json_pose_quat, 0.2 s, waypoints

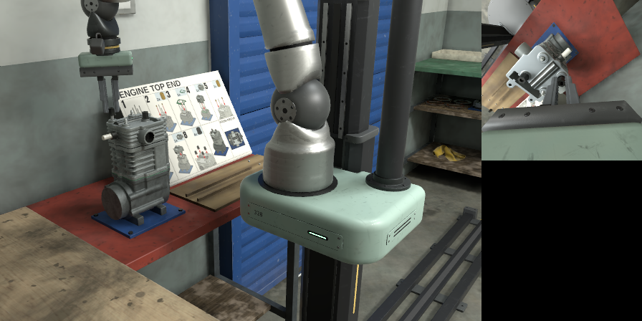R 207 -400 1018, 0 0 -100, 79 -61 0, 12. Base. Camera 806 509 1273, -71 -62 -35, -65 76 -1
{"arm": {"position": [0.207, -0.400, 1.018], "rotation": [0.001, -0.897, -0.441, 0.000], "gripper": 0.012}, "base": [0.000, 0.000, 0.000]}

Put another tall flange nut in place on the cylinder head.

{"arm": {"position": [0.207, -0.400, 1.012], "gripper": 0.000}}
